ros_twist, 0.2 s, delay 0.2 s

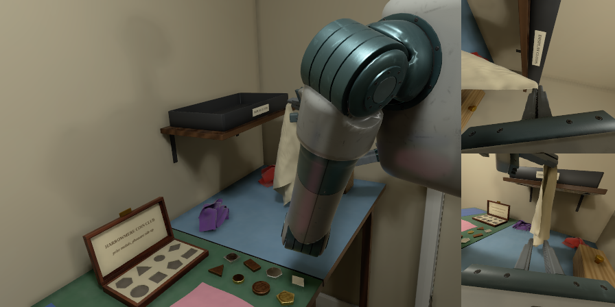R 526 -236 187, 68 69 -26, 71 -70 0, 26. L 653 -125 400, 96 -26 -3, 12 32 94, 2. Base. Camera -258 605 589, 85 -44 -30, -48 -87 -8

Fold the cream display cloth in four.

right_twist: {linear: {x: 0.000, y: 0.000, z: 0.000}, angular: {x: 0.00, y: 0.00, z: 0.00}}
right_gripper: {position: 0.026}
left_twist: {linear: {x: 0.000, y: 0.000, z: 0.000}, angular: {x: 0.00, y: 0.00, z: 0.00}}
left_gripper: {position: 0.005}
cmd_vel: {linear: {x: 0.000, y: 0.000}, angular: {z: 0.00}}
